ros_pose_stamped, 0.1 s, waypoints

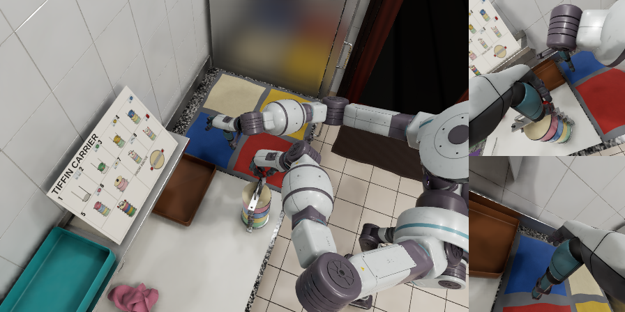R 900 -54 157, 13 -4 -99, 95 -29 13, 119, tips 21 -14 152, 30 130 154, 6 130 155. L 647 99 277, 2 -1 -100, -100 -4 -2, 6, tips 22 -45 152, 30 -71 154, 5 -70 154. Base. Camera 496 763 1519, 20 -47 -86, -92 -39 0
right_pose: {position: {x: 0.9003, y: -0.0536, z: 0.1568}, orientation: {x: 0.803, y: 0.592, z: 0.041, w: 0.053}}
right_gripper: {position: 0.1190}
right_thumb: {thumb_x: 0.0214, thumb_y: -0.0136, thumb_z: 0.1519}
right_index: {index_x: 0.0299, index_y: 0.1296, index_z: 0.1536}
right_middle: {middle_x: 0.0058, middle_y: 0.1303, middle_z: 0.1545}
left_pose: {position: {x: 0.6473, y: 0.0987, z: 0.2768}, orientation: {x: -0.720, y: 0.693, z: -0.011, w: 0.003}}
left_gripper: {position: 0.0056}
left_thumb: {thumb_x: 0.0222, thumb_y: -0.0446, thumb_z: 0.1525}
left_index: {index_x: 0.0300, index_y: -0.0707, index_z: 0.1541}
left_middle: {middle_x: 0.0054, middle_y: -0.0705, middle_z: 0.1543}
base: {forward: 0.0000, left: 0.0000, turn_left: 0.000}

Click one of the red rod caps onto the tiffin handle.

right_pose: {position: {x: 0.8999, y: -0.0532, z: 0.1567}, orientation: {x: 0.801, y: 0.595, z: 0.040, w: 0.054}}
right_thumb: {thumb_x: 0.0212, thumb_y: -0.0135, thumb_z: 0.1519}
right_index: {index_x: 0.0300, index_y: 0.1295, index_z: 0.1536}
right_middle: {middle_x: 0.0057, middle_y: 0.1302, middle_z: 0.1545}
left_pose: {position: {x: 0.6475, y: 0.0980, z: 0.2725}, orientation: {x: -0.721, y: 0.693, z: -0.006, w: 0.003}}
left_gripper: {position: 0.0000}
left_thumb: {thumb_x: 0.0234, thumb_y: -0.0619, thumb_z: 0.1463}
left_index: {index_x: 0.0291, index_y: -0.0596, index_z: 0.1498}
left_middle: {middle_x: 0.0063, middle_y: -0.0621, middle_z: 0.1507}
base: {forward: -0.0009, left: 0.0009, turn_left: 0.000}
